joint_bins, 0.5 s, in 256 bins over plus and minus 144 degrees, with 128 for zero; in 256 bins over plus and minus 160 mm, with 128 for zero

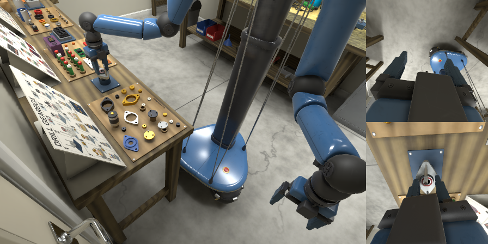R joints 48 16 81 0 -96 -135, 384 -552 887, 0 0 -100, 100 -5 0, 39. L joints 25 14 90 0 -104 -25, 477 404 924, 0 0 -100, 0 -100 0, 94. Torso joints 788. Base. Camera 832 242 1484, -56 -36 -75, -61 79 7

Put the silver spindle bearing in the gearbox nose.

128 128 129 128 127 128 46 128 128 128 128 128 128 255 128 128 128 128
